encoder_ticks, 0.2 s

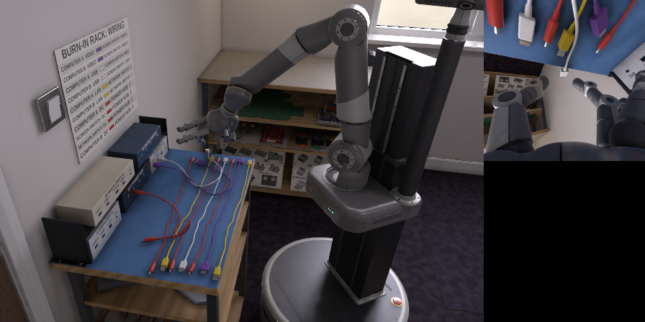R joints 54 4 12 129 -35 25 -13, 407 -375 41, 24 -43 -87, 94 -12 31, 44, tips 0 -42 176, 30 124 157, 0 26 178, -30 121 160. Torso joints 534. Base. Camera 811 856 756, -34 -78 -52, -92 38 3
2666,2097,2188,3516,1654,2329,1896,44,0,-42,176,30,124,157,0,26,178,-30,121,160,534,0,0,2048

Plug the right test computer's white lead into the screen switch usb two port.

2652,2086,2172,3550,1586,2264,1984,31,0,-30,176,30,125,156,0,23,178,-30,125,156,534,0,0,2048
